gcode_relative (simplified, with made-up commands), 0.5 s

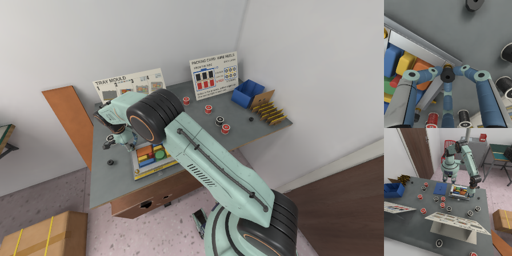R 518 335 888, -1 -1 -100, 100 1 -1, 24, tips 0 -21 145, 17 10 145, -17 10 145. Base. Head -25 52. Camera 41 178 1521, 56 -26 -79, -42 -91 0

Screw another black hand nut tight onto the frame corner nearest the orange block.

G91 G1 X0.0 Y0.2 Z-0.3 A-0.2 B-0.6 C-60.6 S9.3
